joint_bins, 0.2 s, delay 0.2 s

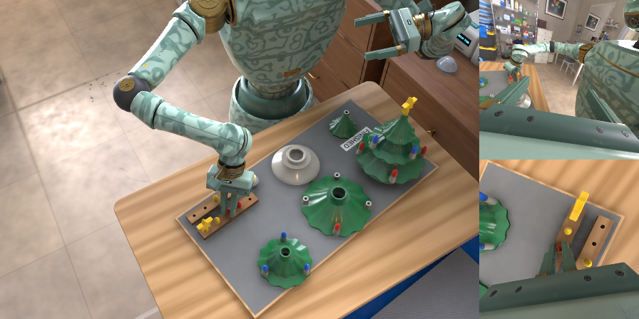R joints 83 62 -78 109 -158 100 54, 566 -370 40, 35 -25 -90, -58 -81 0, 12. L joints 53 29 -11 124 -89 98 -58, 383 82 308, -29 -94 -16, -96 29 3, 110. Torso joints 196. Base. Camera 1138 -502 1115, -54 17 -82, 36 93 -5

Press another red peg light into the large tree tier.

136 128 129 131 131 136 120 0 128 128 128 128 128 128 128 255 128 128 128 128
